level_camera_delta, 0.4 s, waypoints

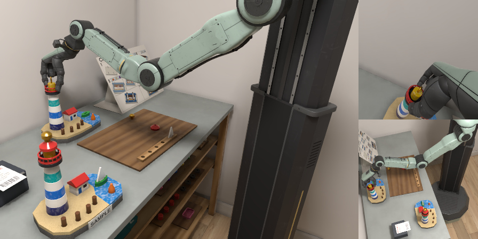R -484 411 1125, -11 98 -17, -85 0 53, 33, tips 20 20 149, 20 89 150, 8 54 76, -13 52 67. Base. Camera 634, 3 43 90, 100 -6 0

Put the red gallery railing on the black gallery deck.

R500503500500500500485t500511499i501489499m500499501r500500500 B500500500
